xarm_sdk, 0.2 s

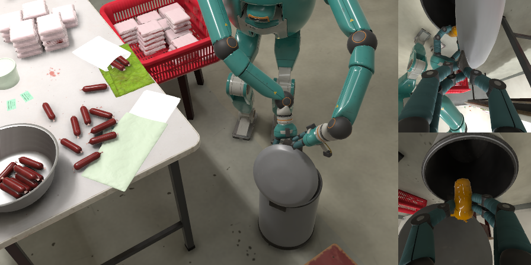R 535 171 423, 55 16 -82, -31 95 -3, 28, tips 0 -24 145, 12 19 146, -12 21 147. L 594 201 597, -31 -55 -77, 81 -58 8, 0, tips 0 6 144, 12 -11 147, -12 -5 145. Camera 1682 236 1848, -63 -23 -74, -25 96 -8
right.set_servo_cartesian([535.0, 170.8, 423.3, -178.1, 34.8, -160.6])
right.set_gripper_position(187)
right.move_thumb(0.0, -24.4, 145.0)
right.move_index(11.5, 19.4, 146.3)
right.move_middle(-11.5, 21.4, 146.9)
left.set_servo_cartesian([594.5, 201.1, 596.5, 173.9, 39.0, 50.8])
left.set_gripper_position(0)
left.move_thumb(0.0, 6.2, 144.3)
left.move_index(11.5, -11.2, 147.5)
left.move_middle(-11.5, -5.0, 144.7)

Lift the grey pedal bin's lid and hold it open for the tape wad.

right.set_servo_cartesian([540.5, 186.8, 415.3, -178.1, 34.9, -160.3])
right.set_gripper_position(86)
right.move_thumb(0.0, -11.4, 140.6)
right.move_index(11.5, 10.8, 143.1)
right.move_middle(-11.5, 10.7, 143.1)
left.set_servo_cartesian([594.2, 200.6, 596.4, 173.8, 38.8, 50.6])
left.move_thumb(0.0, -0.8, 145.3)
left.move_index(11.5, 7.8, 138.5)
left.move_middle(-11.5, -3.8, 144.4)
